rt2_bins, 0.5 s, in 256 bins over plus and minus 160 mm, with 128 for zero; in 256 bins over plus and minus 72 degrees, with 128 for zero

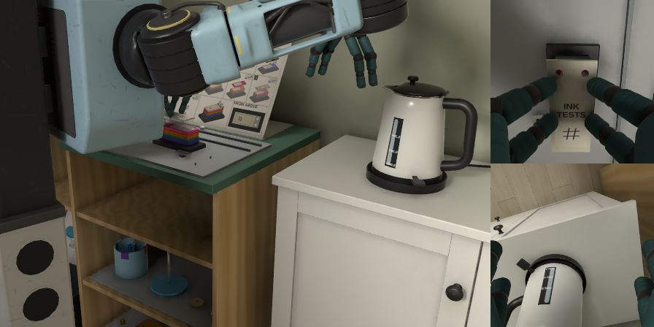R 507 -160 261, 0 0 -100, 0 100 0, 112, tips 19 -66 131, 19 66 131, -19 66 131, -19 -66 131. L 410 314 103, 0 0 -100, 98 21 0, 23, tips 19 19 130, 19 -20 130, -19 -20 130, -19 19 130. Base. Camera -339 -850 463, 62 71 -35, 76 -65 2

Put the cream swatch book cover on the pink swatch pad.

0 128 128 128 128 128 128 0 128 128 128 128 128 128 128 128 128 128 128 128 130 121 123 128 127 128 235 128 128 128 128 128 128 128 128 128 128 128 128 128 128 128
